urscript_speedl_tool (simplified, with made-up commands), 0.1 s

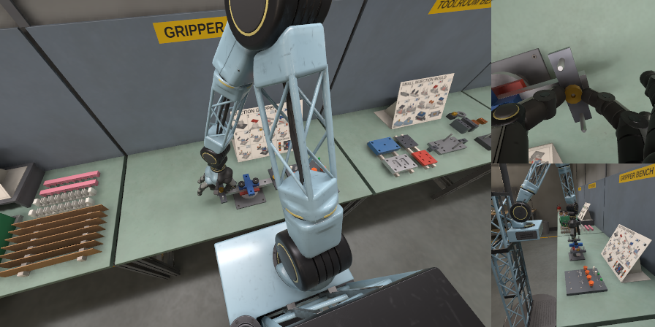R -114 786 427, -4 100 0, -100 -4 7, 18, tips 0 -22 175, 30 95 176, 0 20 178, -30 107 171. Base. Head -17 54. Camera 921, 0 81 59, 100 0 0

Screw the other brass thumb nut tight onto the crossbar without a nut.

speedl(in_tool([-0.006, 0.001, 0.007, 0.00, 0.02, -0.21]), a=5)
rq_move(249)
set_thumb([0.000, 0.000, 0.000])
set_index([0.000, 0.000, 0.000])
set_middle([0.000, 0.000, 0.000])
set_ring([0.000, 0.000, 0.000])
set_base([0.000, 0.000, 0.00])
set_head([0.00, 0.00])
